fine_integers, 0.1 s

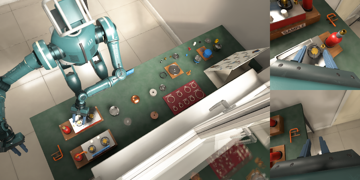R 470 -579 133, 58 -1 -82, -2 -100 -1, 29. L 448 -229 61, 48 -46 -75, -69 -73 0, 57. Base. Camera 826 -143 1299, -29 28 -92, 52 85 9
47033,-57920,13291,-29922,390,-9513,2874,44789,-22885,6150,25231,-10015,9588,5698,0,0,0

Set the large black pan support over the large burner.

47020,-57909,13290,-29923,389,-9515,2875,44208,-21597,8050,25245,-10016,9593,5698,3,-13,-3
